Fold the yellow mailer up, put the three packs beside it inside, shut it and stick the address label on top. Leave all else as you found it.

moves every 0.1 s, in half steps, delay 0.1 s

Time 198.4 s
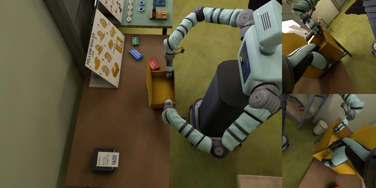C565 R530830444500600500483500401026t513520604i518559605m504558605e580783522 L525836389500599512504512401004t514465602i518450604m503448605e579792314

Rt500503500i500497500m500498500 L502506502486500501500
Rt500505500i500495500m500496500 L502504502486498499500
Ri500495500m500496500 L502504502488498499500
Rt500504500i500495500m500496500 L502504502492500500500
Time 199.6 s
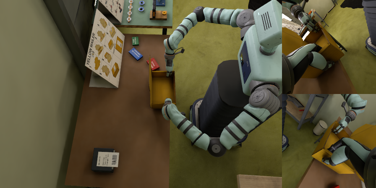C565 R530830444500600500483500401007t513526604i518544606m504547605e580783521 L525837389499600500504500400004t513466603i518451604m504449604e576789316

R469498480t504531486i498482489m500491495 L467502480500502498500
R454498471500502500500 L450502469
R450498465t504530486i497482490m501491496 L444500465500502500500
R450496465500504502500 L446500465
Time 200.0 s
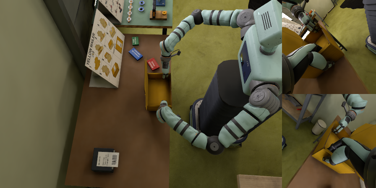C565 R521830438501600500482500402004t512529604i518544605m503547604e574783513 L515837384501600500503500400004t514466603i518451604m504449604e573788319

R452494467 L448498467500504502500
R458496470500504502500 L452498471
R467496476 L461498478
R479496483t502516495i500490496m499495498 L475498485498500500500t500489496i499509497m500504499
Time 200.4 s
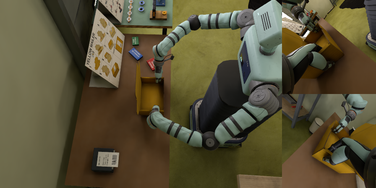C565 R511830432500600500479500402004t512529604i517544605m505547605e568782503 L504837377500600501501501400004t514466603i518451604m504449604e568786325

Rt500501500i501500500m500499500 L492498494t500499500i500499500m500501500
Rt500499500i500501500m500501500 Lt500501500m500499500
Rt500499500i499502500m501502500 Lt500501500i500498500m500498500
Rt500499499i499502499m500502499 Lt500501500i500498500m500498500
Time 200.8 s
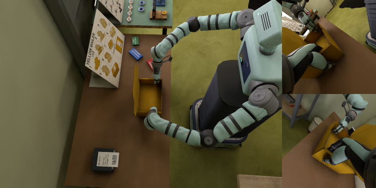C565 R510830431500600500479500402009t512526605i518546605m505548605e568782501 L503837376500600500501500400008t513469603i518449605m503448604e567785326

Rt500498500i499502500m500503500 Lt500502500i500497500m500497500
Rt500493499i500510500m500508500 Lt500510500i500493500m500493500
Rt501492500i500512501m500510501 L502496500t500512501i500493501
Rt501495500i500510500m499508500 Lt500509501i500496501m500496501
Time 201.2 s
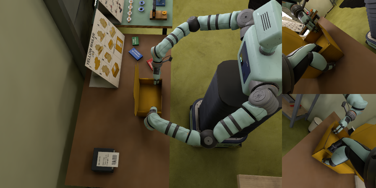C565 R510830431500600500479500402022t512521604i517555605m505556605e568782501 L503837376500600500501500400022t513476604i518442605m503441604e567785326

Ri500505500m499504500
Li500499500
hold
R498478502500498500500 L504472502
R492444506500496500500 L506430504500498500500
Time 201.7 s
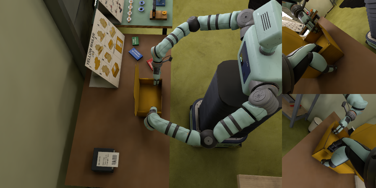C565 R510829431500600500479500402029t513519604i517559605m504560605e568781501 L503837376500600500501500400028t513481604i518440605m503440605e567785325

R487434513506492500500t500499500i500501500m500501500 L502410504496498500500t500501500i500499500m500499500
R481450517514488497500 L496416500492502500500
R477470519518486497500 L486438493484508499500
R473484520522486497500 L471468486474514500500
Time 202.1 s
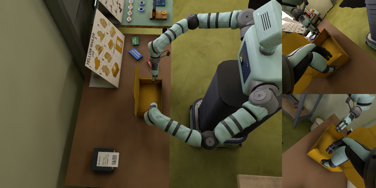C565 R506818434501600507486507401030t513518604i517560605m504560605e563772498 L502819376500600495500495400029t513481604i518439605m503439605e564775324

R479492515520488499500 L473486488478512501500
L488492493488506501500
hold
hold
